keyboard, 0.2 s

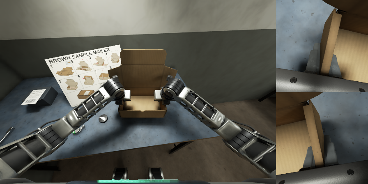R 138 451 331, 0 92 39, 100 0 0, 9. L -93 452 332, 0 92 39, 100 0 0, 9. Base. Head 0 49. Camera 518, 0 75 66, 100 0 0

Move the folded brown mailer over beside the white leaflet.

R> x9 L> x9 B 4 0 -3.7
